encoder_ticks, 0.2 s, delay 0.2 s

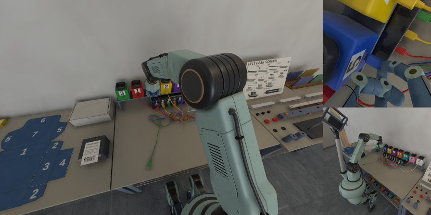R joints -13 28 78 -12 45 -156, 621 116 149, 33 -3 -94, -94 7 -33, 21, tips 0 28 102, 8 11 146, -5 12 146. Torso joints 146. Base. Camera 57 192 644, 64 -16 -75, -24 -97 0
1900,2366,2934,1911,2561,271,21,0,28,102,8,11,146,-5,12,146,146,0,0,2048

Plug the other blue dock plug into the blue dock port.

1902,2385,2903,1913,2566,264,7,0,28,102,-2,0,140,4,-1,138,146,0,0,2048
